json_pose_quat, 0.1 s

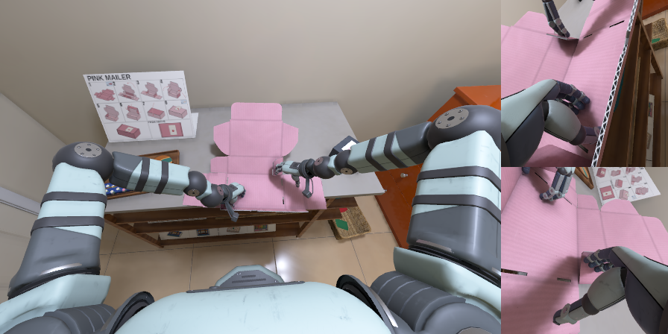R 490 -178 853, 8 -2 -100, 66 75 4, 81, tips 13 -10 103, 18 87 104, 4 89 105, -11 90 102. L 427 26 816, -4 2 -100, -78 63 4, 42, tips 12 -12 104, 18 -67 105, 4 -67 105, -10 -66 102. Base. Head -4 56. Camera 124 -6 1495, 56 -4 -83, -7 -100 0
{"right": {"position": [0.490, -0.178, 0.853], "rotation": [0.041, 0.352, 0.935, 0.004], "gripper": 0.081, "thumb": [0.013, -0.010, 0.103], "index": [0.018, 0.087, 0.104], "middle": [0.004, 0.089, 0.105], "ring": [-0.011, 0.090, 0.102]}, "left": {"position": [0.427, 0.026, 0.816], "rotation": [0.013, 0.430, -0.903, -0.018], "gripper": 0.042, "thumb": [0.012, -0.012, 0.104], "index": [0.018, -0.067, 0.105], "middle": [0.004, -0.067, 0.105], "ring": [-0.010, -0.066, 0.102]}, "base": [0.000, 0.000, 0.000], "head": [-0.070, 0.976]}

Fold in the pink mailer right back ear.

{"right": {"position": [0.495, -0.163, 0.840], "rotation": [0.048, 0.351, 0.935, 0.004], "thumb": [0.012, -0.010, 0.103], "index": [0.018, 0.086, 0.104], "middle": [0.004, 0.090, 0.105]}, "left": {"position": [0.423, 0.028, 0.809], "rotation": [0.016, 0.431, -0.902, -0.027], "gripper": 0.048, "thumb": [0.018, -0.007, 0.105], "index": [0.017, -0.066, 0.105], "middle": [0.003, -0.069, 0.106]}}
